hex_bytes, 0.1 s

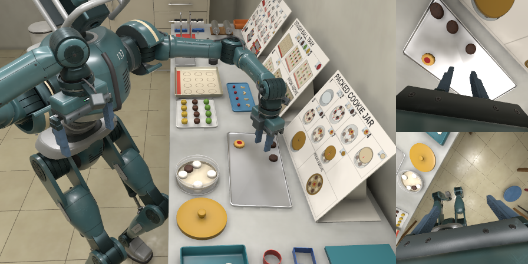R -233 490 630, 0 100 0, -60 0 -80, 110. L 222 738 923, -2 100 3, 48 3 -88, 38. Base. Camera 821, 1 60 80, 100 -1 0

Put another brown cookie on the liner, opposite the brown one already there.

8008008008008008000008AB82885C7E57FA83AA75800800800
